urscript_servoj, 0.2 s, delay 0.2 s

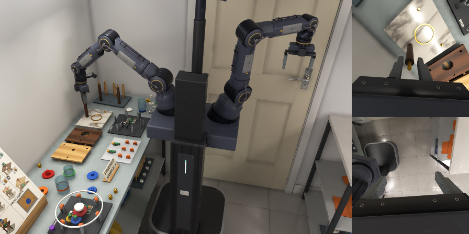R joints 47 -23 -5 95 -14 93 -55, 149 -468 510, 0 0 -100, 0 -100 0, 110. L joints 84 37 5 74 -8 49 -121, 134 716 154, 0 0 -100, -70 -72 0, 31. Torso joints 582. Base. Camera -1380 -196 1165, 81 18 -56, 22 -97 2
servoj([0.8250, -0.4092, -0.0858, 1.6517, -0.2472, 1.6164, -0.9548]) # right
rq_move(0) # right
servoj([1.4700, 0.6388, 0.0812, 1.2946, -0.1339, 0.8638, -2.1129]) # left
rq_move(184) # left
set_torso([0.582])
set_base([0.000, 0.000, 0.0000])

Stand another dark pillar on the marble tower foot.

servoj([1.4231, 0.5160, 0.0669, 1.3127, -0.1229, 0.9697, -2.0090]) # left
rq_move(163) # left
set_base([0.000, 0.000, -0.0004])
